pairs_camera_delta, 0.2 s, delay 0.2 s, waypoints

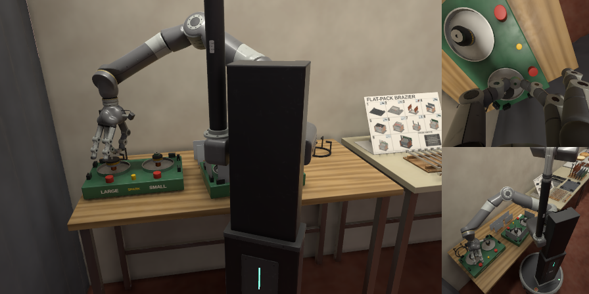R -418 2 1332, 4 94 35, -44 33 -84, 18, tips 0 -22 175, 30 100 175, 0 19 178, -30 99 175. Base. Camera 656, -3 -93 -36

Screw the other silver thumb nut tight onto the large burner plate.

position x=-45 y=-1 z=+48 rotation rx=+0.0 ry=-14.7 rz=-5.3 grip=-14 thumb thumb_x=+0 thumb_y=+11 thumb_z=-4 index index_x=+0 index_y=+0 index_z=+0 middle middle_x=+0 middle_y=-16 middle_z=-6 ring ring_x=+0 ring_y=+0 ring_z=+0 | base forward=+0 left=+0 turn_left=+0.0
